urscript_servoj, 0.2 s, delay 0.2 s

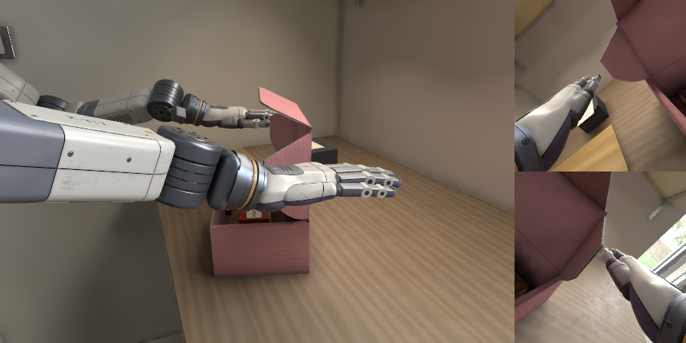R joints 72 44 -97 85 2 -34 91, 725 -225 934, 47 5 -88, 87 10 47, 29, tips 55 104 74, 27 143 97, 5 153 102, -18 145 97, -40 123 85. L joints 33 27 -35 87 5 -44 38, 716 196 933, 47 -3 -88, -88 6 -47, 29, tips 55 -104 74, 27 -143 97, 5 -153 102, -17 -145 97, -40 -123 85. Torso joints 756. Base. Camera 538 -648 1181, 21 92 -33, 97 -23 -4
servoj([1.2519, 0.7760, -1.6956, 1.4751, 0.0311, -0.5954, 1.5892]) # right
rq_move(177) # right
set_thumb([0.055, 0.104, 0.074]) # right
set_index([0.027, 0.143, 0.097]) # right
set_middle([0.005, 0.153, 0.102]) # right
set_ring([-0.018, 0.145, 0.097]) # right
set_little([-0.040, 0.123, 0.085]) # right
servoj([0.5785, 0.4707, -0.6064, 1.5232, 0.0851, -0.7723, 0.6580]) # left
rq_move(177) # left
set_thumb([0.055, -0.104, 0.074]) # left
set_index([0.027, -0.143, 0.097]) # left
set_middle([0.005, -0.153, 0.102]) # left
set_ring([-0.017, -0.145, 0.097]) # left
set_little([-0.040, -0.123, 0.085]) # left
set_torso([0.756])
set_base([0.000, 0.000, 0.0000])

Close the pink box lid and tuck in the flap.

servoj([1.1778, 0.8205, -1.6513, 1.7395, -0.0142, -1.0305, 1.6867]) # right
set_thumb([0.056, 0.104, 0.074]) # right
set_middle([0.004, 0.153, 0.102]) # right
set_little([-0.039, 0.123, 0.085]) # right
servoj([0.8226, 0.4836, -0.8201, 1.2018, 0.5525, -0.4938, 0.3354]) # left
set_thumb([0.055, -0.104, 0.075]) # left
set_middle([0.004, -0.153, 0.102]) # left
set_ring([-0.017, -0.145, 0.098]) # left
